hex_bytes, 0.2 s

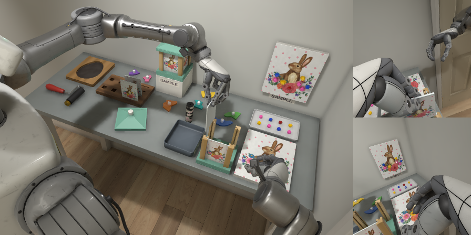R 259 683 491, -32 67 67, 90 0 44, 30, tips 15 27 134, 25 74 135, 6 74 135, -11 74 131. L 142 620 701, -8 93 -37, -94 6 35, 0, tips 17 -41 135, 25 -54 136, 7 -57 134, -11 -47 60. Base. Camera 892, 2 71 71, 100 -3 0

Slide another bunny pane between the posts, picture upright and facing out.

8008007FF800800800B538008008008008008008008008008008008007F27C28877F37FA83CFFF800800800800800800800800800800800800800800800
